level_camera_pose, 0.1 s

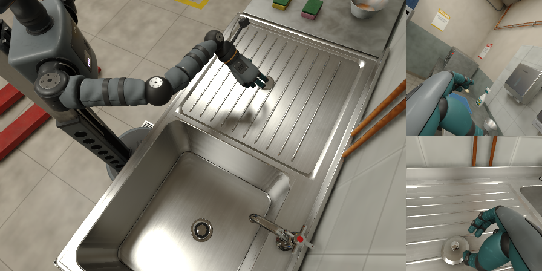R 132 760 578, 45 85 27, 52 0 -86, 33, tips 15 23 124, 24 71 125, 6 71 125, -10 41 66, -21 39 60. L -191 409 905, 96 16 -22, -25 28 -93, 96, tips 15 12 123, 21 -106 124, 4 -106 125, -13 -107 122, -28 -104 102. Camera 1107, -8 90 42, 100 9 0
R533690395545585527552500414033t500500500i500500500m500500500r500500500l500500500 L452602476596516478475528407096t500500500i500500500m500500500r500500500l500500500

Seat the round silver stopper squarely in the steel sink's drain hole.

R538692398542585532561500421034m500499500 L452602477596516478475528407096
